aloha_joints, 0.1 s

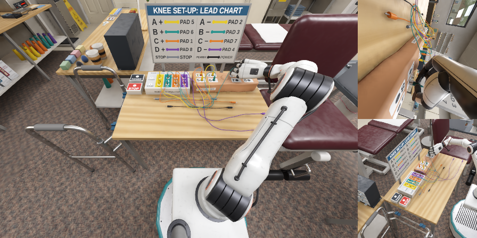R joints 37 42 75 49 90 148, 784 -235 104, 88 10 -46, -9 100 4, 0, tips 22 54 155, 26 79 158, 9 64 89, -15 62 79, -31 60 72. Torso joints 329. Base. Head 0 54. Camera 14 155 625, 58 0 -81, 0 -100 0
[0.649, 0.738, 1.312, 0.848, 1.564, 2.587, 0.00, 0.022, 0.054, 0.155, 0.026, 0.079, 0.158, 0.009, 0.064, 0.089, -0.015, 0.062, 0.079, -0.031, 0.060, 0.072, 0.329, 0.000, 0.000, 0.000, 0.001, 0.951]

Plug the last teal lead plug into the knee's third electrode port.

[0.649, 0.744, 1.312, 0.848, 1.561, 2.584, 0.00, 0.025, 0.064, 0.150, 0.028, 0.067, 0.151, 0.009, 0.064, 0.089, -0.015, 0.062, 0.080, -0.032, 0.061, 0.071, 0.329, 0.000, 0.000, 0.000, 0.000, 0.951]
